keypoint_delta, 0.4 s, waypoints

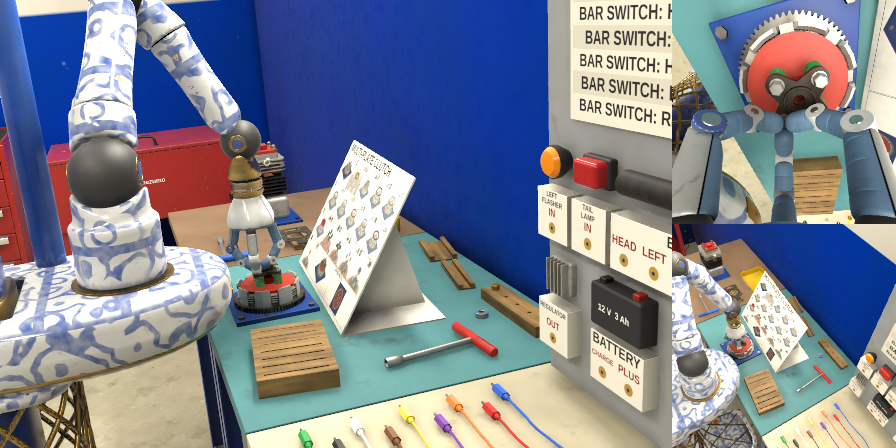R -191 474 1358, 1 100 0, 90 -1 -45, 4, tips 0 -10 133, 9 5 133, -9 5 133. Base. Camera 1355, -2 28 96, 100 9 0

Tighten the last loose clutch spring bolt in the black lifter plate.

R500500500498500505503500495t500517487i478487479m521487478 B500500500
